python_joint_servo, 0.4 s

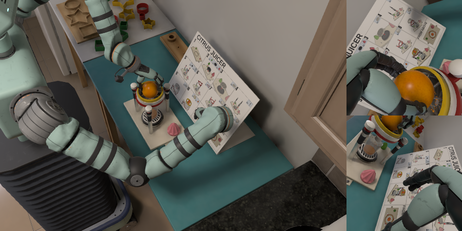R joints 36 37 11 84 123 -139 -6, 483 -340 1033, 0 0 -100, 28 96 0, 81, tips 12 -8 104, 18 86 105, 3 86 105. L joints 129 13 -127 106 61 -37 133, 416 -83 1017, 1 -1 -100, -90 44 -1, 51, tips 15 -8 104, 18 -71 105, 3 -72 104. Torso joints 332. Base. Camera 93 -875 1999, 28 52 -81, 88 -48 -1
right.servo_j([0.627, 0.652, 0.187, 1.459, 2.152, -2.425, -0.108])
right.gripper.move(0.081)
right.move_thumb(0.012, -0.008, 0.104)
right.move_index(0.018, 0.086, 0.105)
right.move_middle(0.003, 0.086, 0.105)
left.servo_j([2.259, 0.233, -2.210, 1.859, 1.071, -0.640, 2.324])
left.gripper.move(0.051)
left.move_thumb(0.015, -0.008, 0.104)
left.move_index(0.018, -0.071, 0.105)
left.move_middle(0.003, -0.072, 0.104)
torso.move(0.332)
base.move(0.000, 0.000, 0.000)

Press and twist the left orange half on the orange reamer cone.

right.servo_j([0.628, 0.650, 0.187, 1.457, 2.149, -2.424, -0.109])
right.move_index(0.018, 0.085, 0.105)
left.servo_j([2.138, 0.368, -2.187, 1.839, 0.812, -0.371, 1.887])
left.gripper.move(0.036)
left.move_thumb(0.016, -0.042, 0.096)
left.move_index(0.017, -0.050, 0.102)
left.move_middle(0.004, -0.059, 0.103)
